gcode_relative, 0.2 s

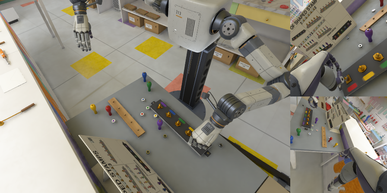R 540 -319 1113, 0 0 -100, 65 76 0, 96, tips 15 -12 123, 21 106 124, 4 106 125, -13 107 122, -28 104 102. L 526 401 927, 0 0 -100, -98 19 0, 4, tips 18 -33 106, 18 -58 108, 6 -45 64, -10 -42 58, -21 -41 52. Base. Camera 885 500 1638, -42 -48 -77, -71 70 -5

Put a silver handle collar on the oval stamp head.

T2 G91 G1 X-17.4 Y-32.5 Z-2.0 A0.0 B0.0 C0.0 S0.0
